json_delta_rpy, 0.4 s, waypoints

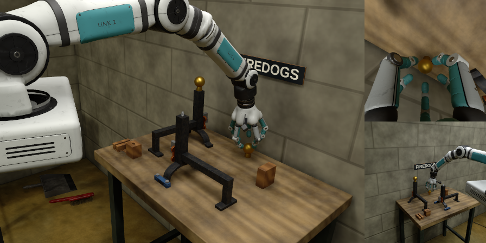R 767 269 74, 22 8 -97, -2 100 8, 59, tips 0 -38 146, 36 -12 146, 22 31 147, -22 30 147, -36 -12 146. Base. Camera 141 -630 582, 35 86 -38, 93 -36 3

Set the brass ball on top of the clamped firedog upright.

{"arm": {"position": {"x": 4.0, "y": 3.1, "z": -12.7}, "rotation": {"roll": -0.2, "pitch": 0.2, "yaw": -1.1}, "thumb": {"thumb_x": 0.0, "thumb_y": 0.4, "thumb_z": 0.0}, "index": {"index_x": -0.1, "index_y": 0.2, "index_z": 0.0}, "middle": {"middle_x": -0.2, "middle_y": 0.0, "middle_z": 0.0}, "ring": {"ring_x": 0.1, "ring_y": -0.3, "ring_z": 0.0}, "little": {"little_x": 0.3, "little_y": -0.1, "little_z": 0.0}}}
